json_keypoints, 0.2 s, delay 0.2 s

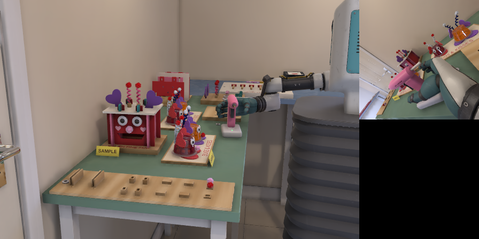R 397 -230 90, 5 100 -7, 100 -4 3, 89, tips 15 -5 124, 21 98 127, 4 99 125, -12 99 122, -28 99 105. Base. Camera 79 1146 434, 35 -90 -27, -93 -36 0
{"arm": {"points": [391.8, -349.2, 98.7, 343.0, -227.3, 88.3, 451.4, -231.9, 92.1], "thumb": [15.3, -5.2, 124.4], "index": [20.5, 97.9, 126.6], "middle": [4.2, 98.9, 125.4], "ring": [-12.3, 98.6, 121.6], "little": [-27.8, 98.6, 105.3]}, "base": [0.0, 0.0, 0.000]}

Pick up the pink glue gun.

{"arm": {"points": [393.2, -287.4, 91.8, 351.8, -165.5, 81.5, 447.2, -170.2, 84.8], "thumb": [15.4, 1.2, 124.7], "index": [20.5, 91.0, 125.5], "middle": [4.2, 92.0, 125.4], "ring": [-12.3, 93.3, 121.6], "little": [-27.9, 94.1, 107.5]}, "base": [-0.1, 0.0, 0.000]}
